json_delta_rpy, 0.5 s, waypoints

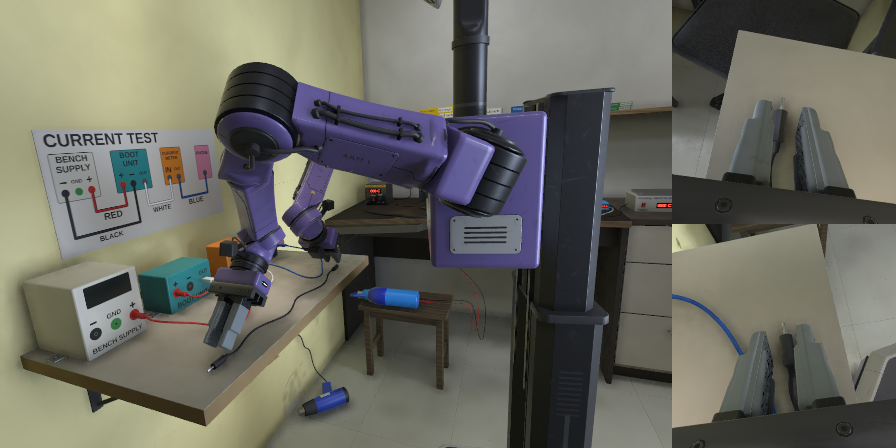R 384 -188 43, -15 -71 -69, -98 20 0, 21. L 480 263 42, 15 70 -70, 98 -21 0, 21. Base. Camera 145 784 360, 22 -95 -22, -98 -21 -7

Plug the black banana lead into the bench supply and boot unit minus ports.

{"right": {"position": {"x": -0.7, "y": -3.8, "z": -24.2}, "rotation": {"roll": 0.0, "pitch": 0.0, "yaw": 1.5}}, "left": {"position": {"x": 0.0, "y": 4.0, "z": -22.3}}}
